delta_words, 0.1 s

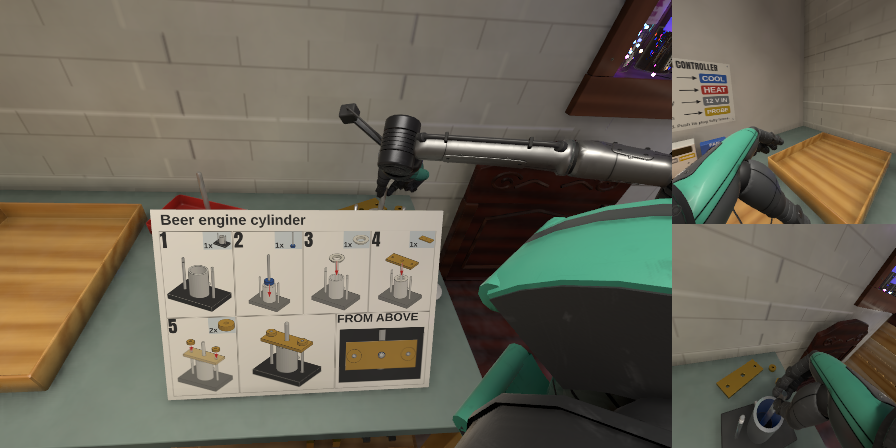R 122 371 541, -17 95 27, 65 -9 76, 1, tips 15 37 124, 24 51 125, 5 56 125, -11 43 56, -22 42 51. L -479 352 85, -9 67 73, 87 41 -27, 96, tips 15 12 123, 21 -106 124, 4 -106 125, -13 -107 122, -28 -104 102. Base. Head -41 37. Camera 555, 4 66 75, 100 -6 0

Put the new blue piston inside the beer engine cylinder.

R down 4 near 1 close 1t499514495i498496498m500489495r500500500l501499501 L right 0 B500500500
